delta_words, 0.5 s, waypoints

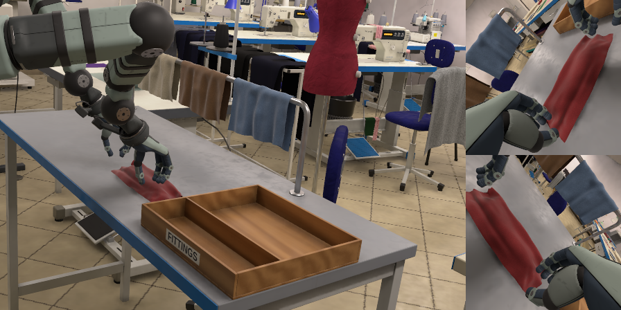R -146 477 1293, 0 100 0, 75 0 66, 25, tips 12 21 104, 18 58 105, 3 58 105, -11 59 102. L -254 476 1462, -1 100 0, -95 -1 -31, 16, tips 13 -26 104, 17 -54 105, 3 -56 105, -10 -57 102. Base. Camera 1354, 3 30 95, 100 -9 0

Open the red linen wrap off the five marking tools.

R right 2 up 7 away 34 ccw 2 open 1t500500500i500500500m500500500r500500500 L right 14 up 8 away 14 cw 15 close 7t500498500i500503499m500502500r500502500 B500500500
